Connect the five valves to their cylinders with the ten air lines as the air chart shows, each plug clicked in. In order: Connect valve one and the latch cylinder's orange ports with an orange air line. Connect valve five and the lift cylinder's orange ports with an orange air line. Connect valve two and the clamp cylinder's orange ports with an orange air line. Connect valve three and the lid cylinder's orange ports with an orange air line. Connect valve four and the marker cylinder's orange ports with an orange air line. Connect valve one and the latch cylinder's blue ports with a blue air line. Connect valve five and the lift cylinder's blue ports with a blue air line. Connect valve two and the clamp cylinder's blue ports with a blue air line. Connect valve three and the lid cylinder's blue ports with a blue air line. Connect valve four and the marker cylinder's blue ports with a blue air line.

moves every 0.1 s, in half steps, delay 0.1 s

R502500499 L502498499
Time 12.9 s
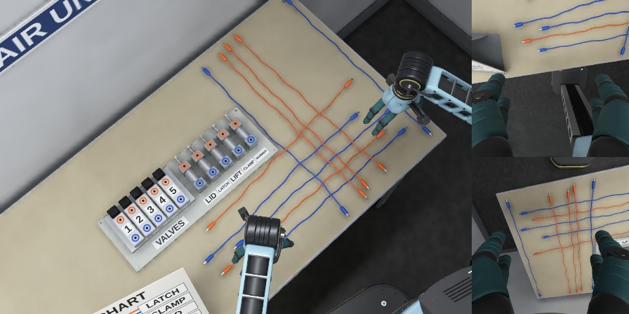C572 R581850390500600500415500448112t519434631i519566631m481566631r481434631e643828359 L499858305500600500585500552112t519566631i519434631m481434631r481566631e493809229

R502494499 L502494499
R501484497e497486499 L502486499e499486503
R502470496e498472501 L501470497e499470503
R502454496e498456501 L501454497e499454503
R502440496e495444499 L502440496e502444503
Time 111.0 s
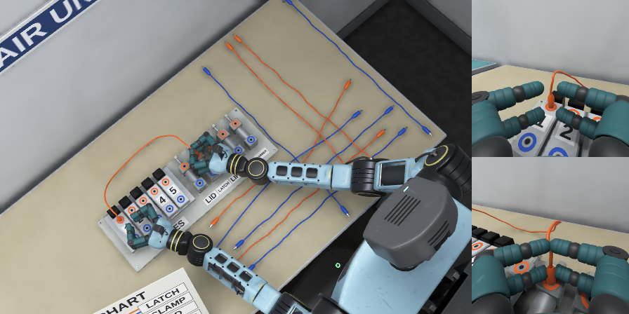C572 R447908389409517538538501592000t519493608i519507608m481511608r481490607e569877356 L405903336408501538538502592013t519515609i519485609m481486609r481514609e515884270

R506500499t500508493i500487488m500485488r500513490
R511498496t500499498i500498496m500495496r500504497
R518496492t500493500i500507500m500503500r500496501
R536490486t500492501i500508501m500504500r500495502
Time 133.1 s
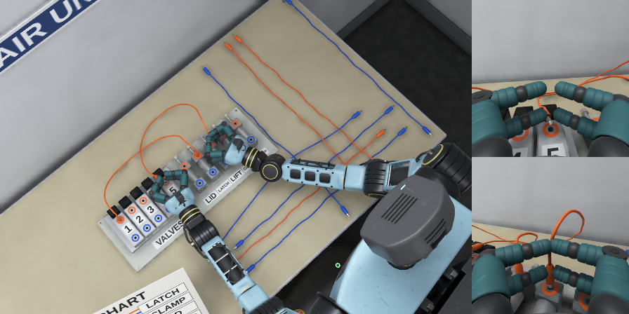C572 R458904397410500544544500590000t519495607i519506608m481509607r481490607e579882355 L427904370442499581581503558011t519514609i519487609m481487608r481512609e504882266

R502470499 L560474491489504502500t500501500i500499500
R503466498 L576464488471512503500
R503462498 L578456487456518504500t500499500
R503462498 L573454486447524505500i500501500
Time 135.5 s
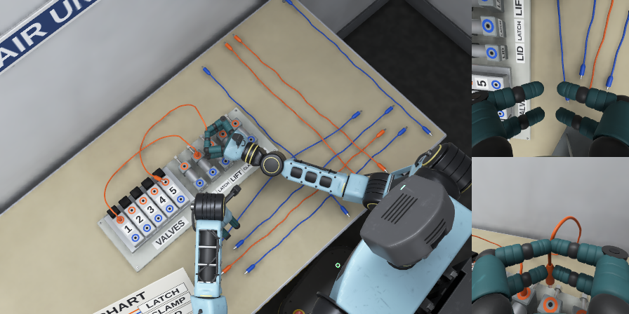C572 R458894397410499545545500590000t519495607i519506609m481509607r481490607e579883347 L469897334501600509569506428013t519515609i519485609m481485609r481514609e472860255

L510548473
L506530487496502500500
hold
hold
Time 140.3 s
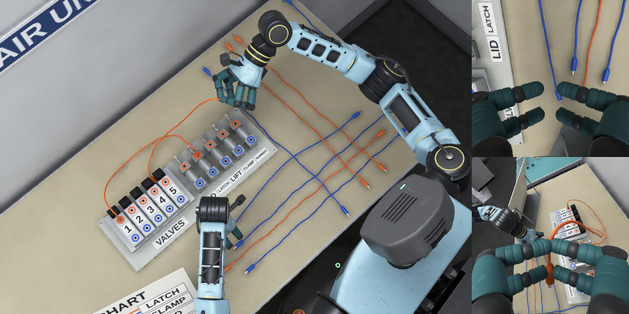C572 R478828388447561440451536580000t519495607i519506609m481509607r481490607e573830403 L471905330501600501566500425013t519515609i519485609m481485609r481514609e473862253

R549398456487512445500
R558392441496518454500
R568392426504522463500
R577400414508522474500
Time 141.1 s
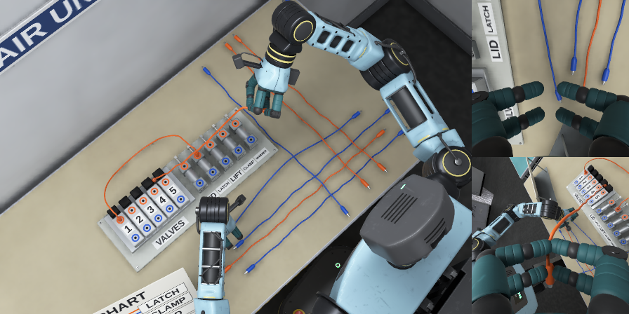C572 R498797367465576445486553583000t519495607i519506609m481509607r481490607e571810403 L471905329501600501566500425013t519515609i519485609m481485609r481514609e473862253

R600432401493492504500
R601434403485484506500
R602436404475478505500
R597440412465472504500
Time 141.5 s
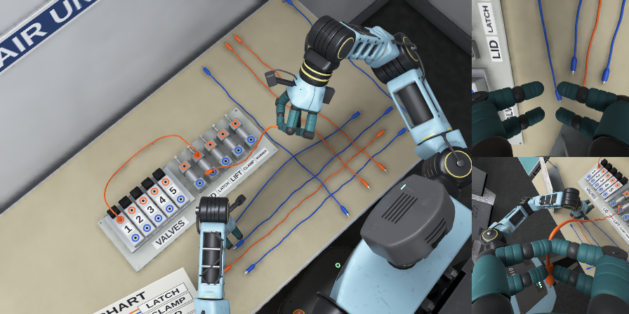C572 R512787353464575445485554583000t519496607i519506609m481509607r481490607e575805404 L471905329501600501566500425013t519515609i519485609m481485609r481514609e473862253

R589448421456470504500
R557468451450474501500
R518492487444482500500
R472520528442496496500
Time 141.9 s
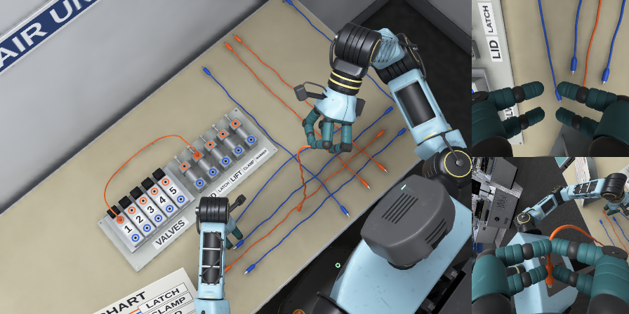C572 R528777338471560425471569566000t519496607i519506609m481509607r481490607e575808405 L471905329501600501566500425013t519515609i519485609m481485609r481514609e473862253

R437544559444510495500
R429558561453518495500
R438558549462522494500
R461546525474520494500
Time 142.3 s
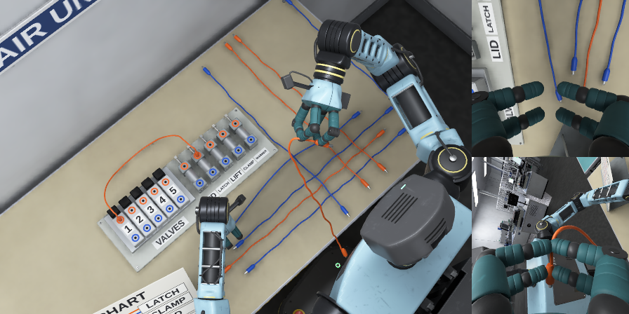C572 R520782344471535411474587542000t519496607i519506609m481509607r481490607e578824407 L471905330501600501566500425013t519515609i519485609m481485609r481514609e473862253

R479532507482516497500
R493530500
R497538499
R499544498
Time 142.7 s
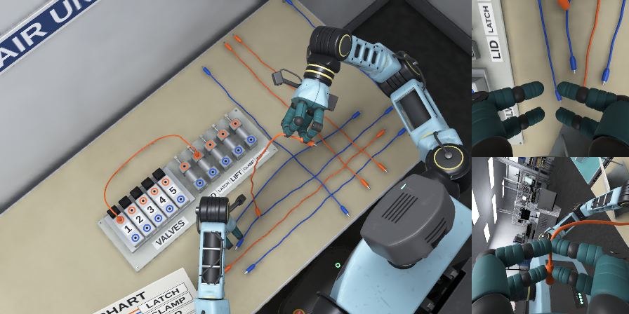C572 R515788347463524410480592533000t519496607i519506609m481509607r481490607e583833407 L471905330501600501566500425013t519515609i519485609m481485609r481514609e473862253

R502546499
R502536496
R502524496
R502510496502500499500
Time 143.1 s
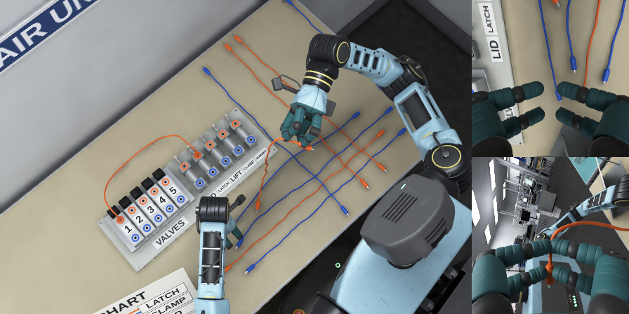C572 R515795348463523410480592533000t519495607i519506609m481509607r481490607e587838406 L471905330501600501566500425013t519515609i519485609m481485609r481514609e473862253

R501498497
R502486499
R502478499
R503480498
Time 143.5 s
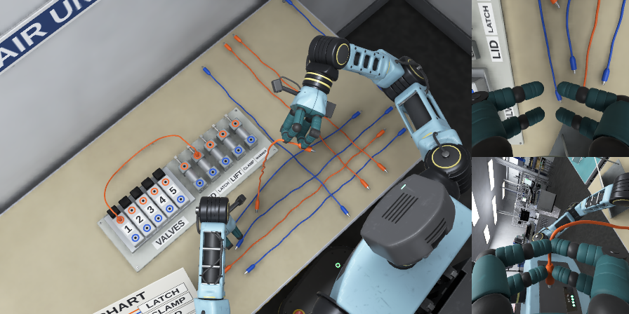C572 R515796348463524410480592533000t519495607i519506609m481509607r481490607e587838406 L471905330501600501566500425013t519515609i519485609m481485609r481514609e473862253

hold
R502494496
hold
hold
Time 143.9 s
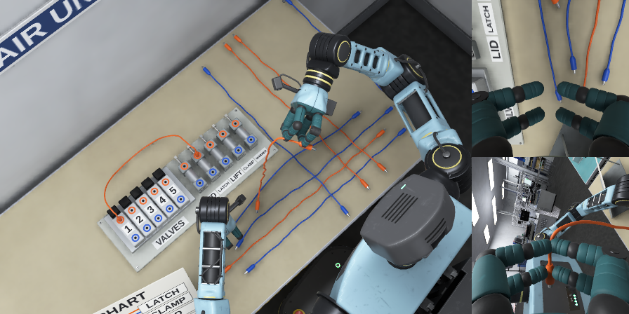C572 R515794348463524410480592533000t519495607i519506609m481509607r481490607e586837407 L471905330501600501566500425013t519515609i519485609m481485609r481514609e473862253

hold
R502490499
R502480499
R501474497
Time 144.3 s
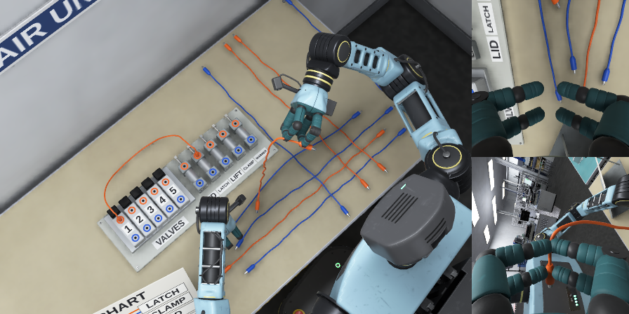C572 R515793348463524410480592533000t519495607i519506609m481509607r481490607e586836407 L471905330501600501566500425013t519515609i519485609m481485609r481514609e473862253

R502474496
R502478496
R503482498
hold
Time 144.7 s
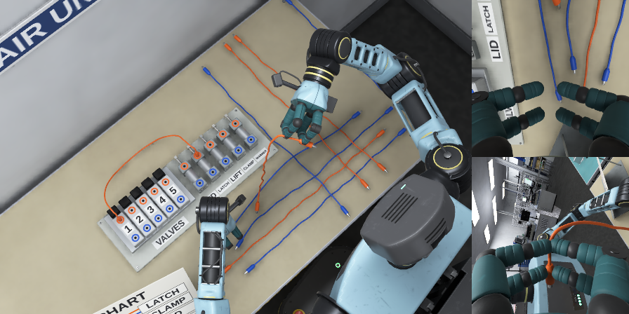C572 R515789348463524410480592533000t519495607i519506609m481509607r481490607e584834407 L471905330501600501566500425013t519515609i519485609m481485609r481514609e473862253

hold
hold
R501498497
hold
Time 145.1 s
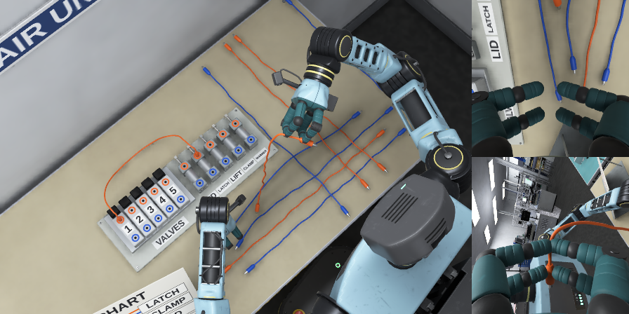C572 R515788348463524410480592533000t519495607i519506609m481509607r481490607e583833407 L471905330501600501566500425013t519515609i519485609m481485609r481514609e473862253

hold
hold
hold
hold
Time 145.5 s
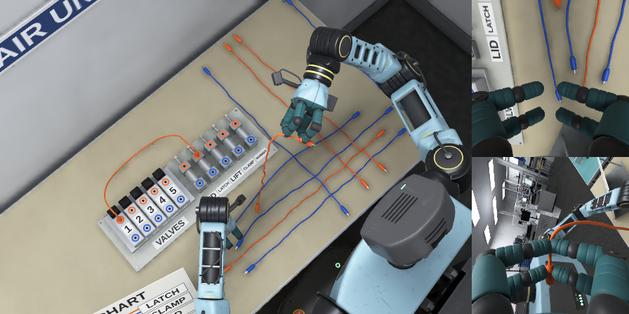C572 R515788348463524410480592533000t519495607i519506609m481509607r481490607e583833407 L471905330501600501566500425013t519515609i519485609m481485609r481514609e473862253

hold
hold
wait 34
R506506494497504499500
R511518491495508499500
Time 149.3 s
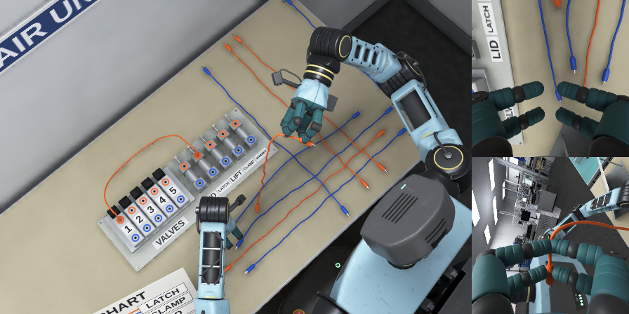C572 R515788348463524410480592533000t519495607i519506609m481509607r481490607e583833407 L471905330501600501566500425013t519515609i519485609m481485609r481514609e473862253

R527536503497514499500e562526508
R547556517502518499500
R568576537507522500500
R583590549511526503500
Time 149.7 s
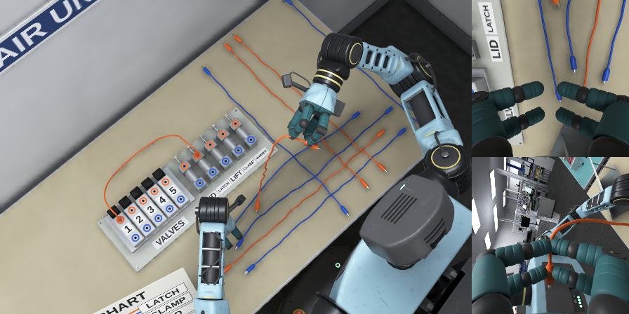C572 R519794349455523414483593533000t519495607i519506609m481509607r481490607e592837408 L471905329501600501566500425013t519515609i519485609m481485609r481514609e473862253

R586596554515528505500
R583598552520530507500e666536451
R575600554528526509500e626558434
R573604562537522509500e589582421
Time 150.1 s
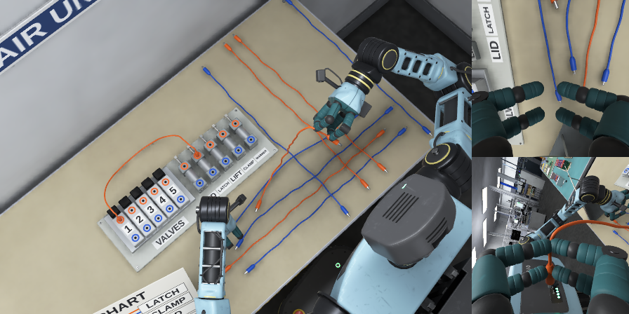C572 R532810359440527424486589543000t519495607i519506609m481509607r481490607e621843404 L471905330501600501566500425013t519515609i519485609m481485609r481514609e473862253

R571606575544518509500
R573606583551514508500
R575606586554508506500e544562420
R578604587555504503500e539544427
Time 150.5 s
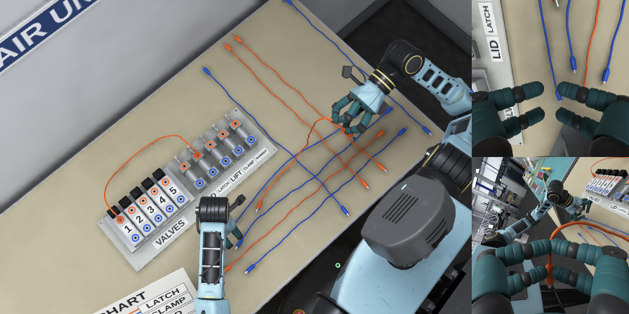C572 R543827371431539439486576564000t519495607i519506609m481509607r481490607e633857390 L471905330501600501566500425013t519515609i519485609m481485609r481514609e473862253

R578602587552500498500
R578602584547496494500
R579602581539494484500e547494457
R583604579533492477500e564464470
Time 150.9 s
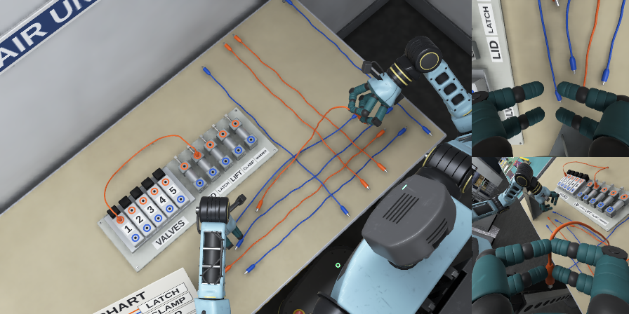C572 R556844386430553452486555582000t519495607i519506609m481509607r481490607e639865378 L471905330501600501566500425013t519515609i519485609m481485609r481514609e473862253

R587604575527490471500e571442482
R589604571522488466500e566432494
R588604569517488465500e550434503
R585606567514488464500e537442509
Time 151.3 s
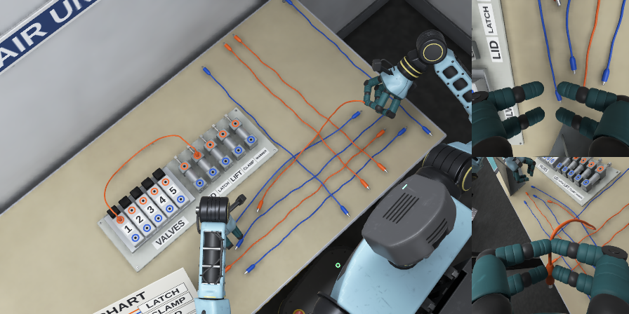C572 R570861398442569457488545589000t519495607i519506609m481509607r481490607e649859373 L471905330501600501566500425013t519515609i519485609m481485609r481514609e473862253

R574600561513488470500e528446512
R564592551512490477500e520460507
R550572538510492485500
R536552526508494491500
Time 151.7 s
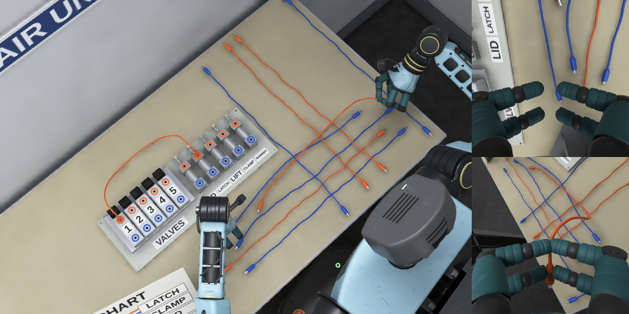C572 R581878408456580458489541590000t519495607i519506608m481509607r481490607e654850374 L471905330501600501566500425013t519515609i519485609m481485609r481514609e473862253

R520532514
R510516506
hold
hold
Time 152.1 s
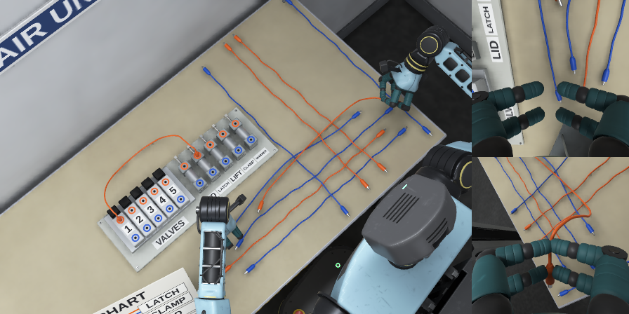C572 R585883411459582460488539591000t519495607i519506608m481509607r481490607e655849374 L471905330501600501566500425013t519515609i519485609m481485609r481514609e473862253

R501498497
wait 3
R498498497
hold
hold
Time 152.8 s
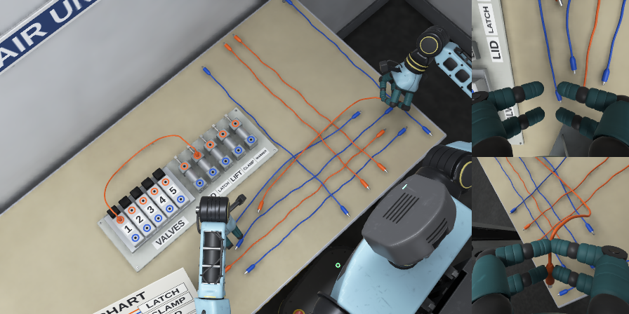C572 R585883411459582460488539591000t519495607i519506608m481509607r481490607e655849374 L471905330501600501566500425013t519515609i519485609m481485609r481514609e473862253

hold
R500498496 L507502505500498500500
L517504513500492500500
L535512528500484500500
L551520545500476500500
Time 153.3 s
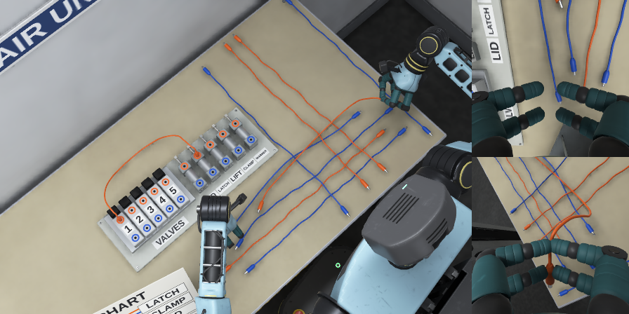C572 R585883411459582460488539591000t519495607i519506608m481509607r481490607e655849374 L472906331501600501567500426013t519515609i519485609m481485609r481514609e473862254

L570534561500468500500e531524563
L585546576500462500500e543528575
L593556582500458500500e554530582
L593562582503458501500e562528580
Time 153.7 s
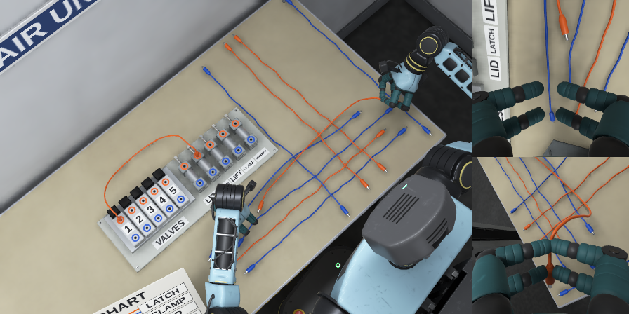C572 R585883411459582460488539591000t519495607i519506608m481509607r481490607e655849374 L482911340501600500578499438013t519515609i519485609m481485609r481514609e478866264

L583562572503462501500
L572556560503468501500
L552544542503478501500
L535530528503486501500
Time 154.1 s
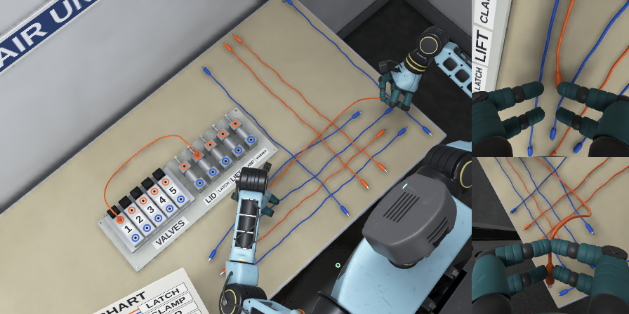C572 R585883411459582460488539591000t519495607i519506608m481509607r481490607e655849374 L495921353501600500590499457013t519515609i519485609m481485609r481514609e488870276

L519516512503492501500
hold
L503502501
L502500499
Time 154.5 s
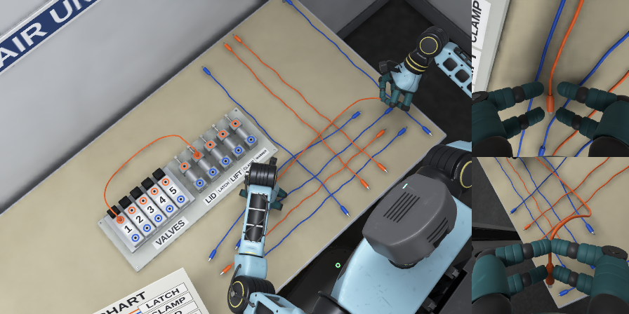C572 R585883411459582460488539591000t519495607i519506609m481509607r481490607e655849374 L500925356501600501593500463013t519515609i519485609m481485609r481514609e491871279

hold
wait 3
L497500495
hold
hold
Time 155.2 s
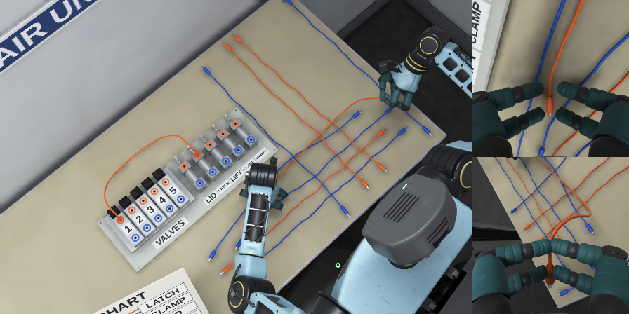C572 R585883411459582460488539591000t519495607i519506609m481509607r481490607e655849374 L500925357501600501593500463013t519515609i519485609m481485609r481514609e492871279

hold
hold
L500506500500496500500
L501512502500494500500
L502518503
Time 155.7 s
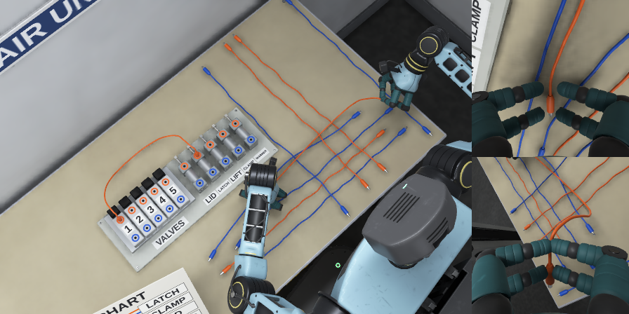C572 R585883411459582460488539591000t519495607i519506609m481509607r481490607e655849374 L500925356501600501593500463013t519515609i519485609m481485609r481514609e492871279

L503518501
L505516497
L510510494
L514506492
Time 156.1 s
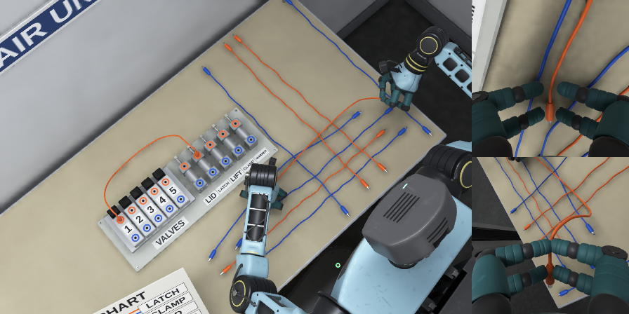C572 R585883411459582460488539591000t519495607i519506609m481509607r481490607e655849374 L500928357501600501594500465013t519515609i519485609m481485609r481514609e493871280

L512504493
L506506494
L501510497
L499512498
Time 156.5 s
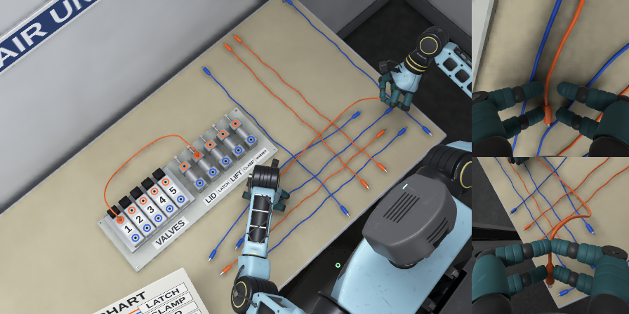C572 R585883411459582460488539591000t519495607i519506609m481509607r481490607e655849374 L502929356500600501594500465013t519515609i519485609m481485609r481514609e493872279

L501514497
L502510496
L506508494
hold
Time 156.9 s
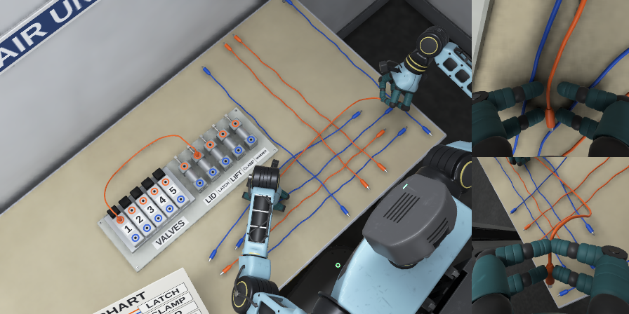C572 R585883411459582460488539591000t519495607i519506609m481509607r481490607e655849374 L502931357500600501594500465013t519515609i519485609m481486608r481514608e494872280

L504508495
Li500500501m500500502r500502502
Lt500501501
hold
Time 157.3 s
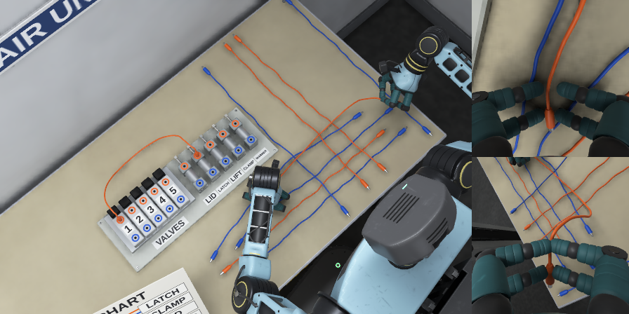C572 R585883411459582460488539591000t519495607i519506609m481509607r481490607e655849374 L502931356500600501594500465012t519514608i519485608m481486608r481513608e494872279

hold
Lt500501502m500500503r500503503
Li500500502
Lt500497501i500503501m500502502r500499502
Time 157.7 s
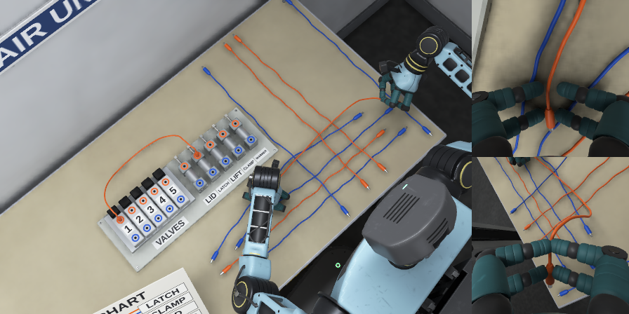C572 R585883411459582460488539591000t519495607i519506609m481509607r481490607e655849374 L502931356500600501594500465012t519514609i519485609m481486608r481513608e494872279

Lt500495500i500505500m500504501r500496501
Lt500495500i500505500m500505501r500496501
Lt500495500i500505500m500499500r500501500
Lt500495500i500505500
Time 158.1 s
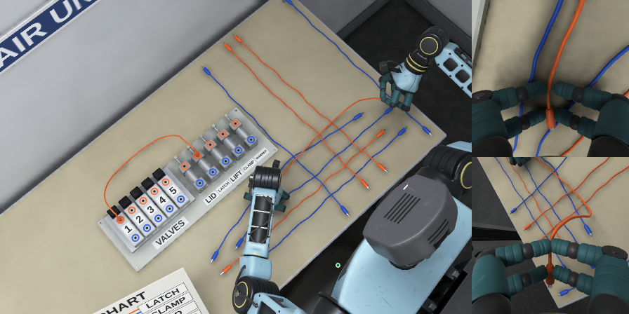C572 R585883411459582460488539591000t519495607i519506609m481509607r481490607e655849374 L502931356500600501594500465004t519510609i519489609m481488608r481511609e494872280

Lt500495500i500505500
Lt500495500m500499501r500501501
Lt500499499i500501499m500501500r500499500
Lt500497497i500506496m500506497r500494497
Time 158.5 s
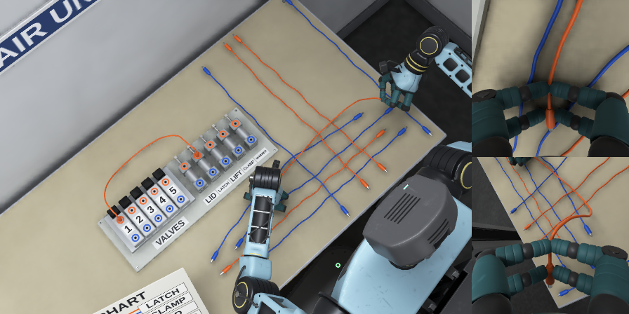C572 R585883411459582460488539591000t519495607i519506609m481509607r481490607e655849374 L503931356501600502594500465000t519506609i519492609m481487608r481513608e494873279

Lt500495495i500510493m500510494r500490494
Lt500494495i500510493m500510494r500490494
Lt500494496m500509495r500491495
L500502496
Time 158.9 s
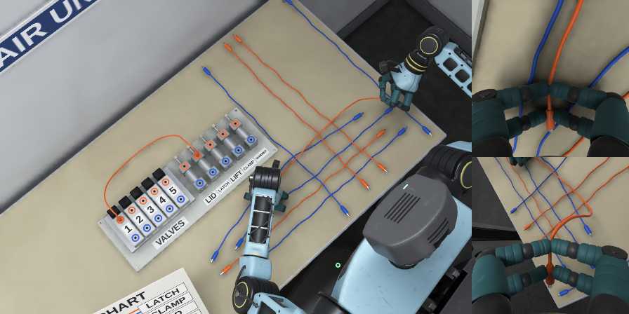C572 R585883411459582460488539591000t519495607i519506609m481509607r481490607e655849374 L502931356501600502594500465000t519506608i519493608m481489607r481510607e494873279

L500500496
L500496496
L498490497
L498484497
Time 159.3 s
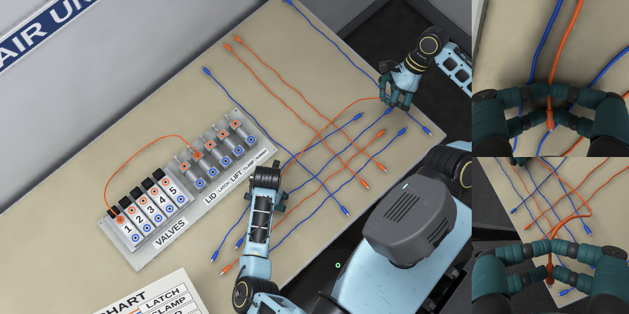C572 R585883411459582460488539591000t519495607i519506609m481509607r481490607e655849374 L503931356501600501594500465000t519505608i519493608m481489607r481510607e494873279

L499478498
R501498497 L501474497i500509494
L501480497
L501488497
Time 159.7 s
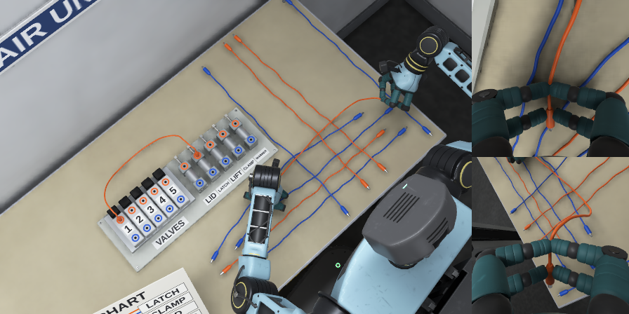C572 R585883411459582460488539591000t519495607i519506609m481509607r481490607e655849374 L502927356501600501594500465000t519505608i519493608m481489608r481510608e493872279

hold
hold
hold
L501490497t500493495i500511492m500511493r500489493
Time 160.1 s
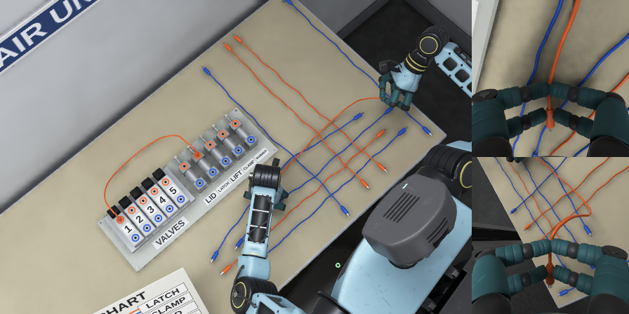C572 R585883411459582460488539591000t519495607i519506609m481509607r481490607e655849374 L502927356501600501594500465000t519505608i519493608m481489608r481510608e493872279

L501484497t500489491i500516485m500516486r500484486
L501484497t500488489i500518483m500518484r500482484
hold
hold
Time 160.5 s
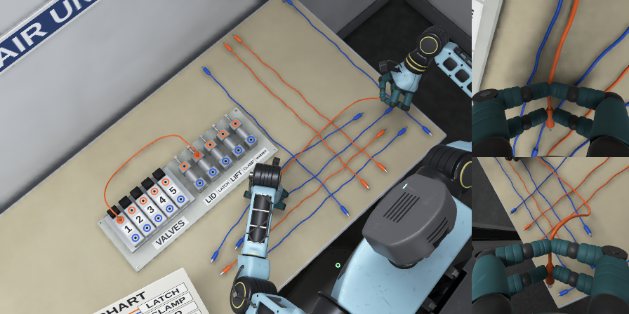C572 R585883411459582460488539591000t519495607i519506609m481509607r481490607e655849374 L502925356501600501594500465000t519505607i519494608m481490608r481510608e493872279

hold
hold
R497494499 L496486498500498500500
R491488501502504499500 L491470496502496499500
R480478505503508501500 L477442492507492500500
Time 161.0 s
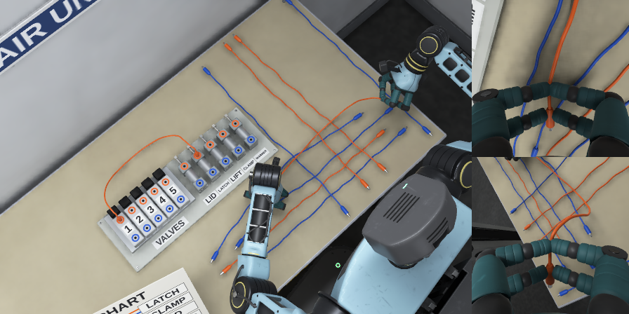C572 R585883411459582460488539591000t519495607i519506609m481509607r481490607e655849374 L502924356501600501594500466000t519505607i519494608m481490608r481510608e493872279

R468470509505512501500 L466416489513490499500e466488478
R456462512506516506500 L452394488525488499500
R444456516506518510500 L440382488533486497500
R436456516505520516500 L431382489539486496500
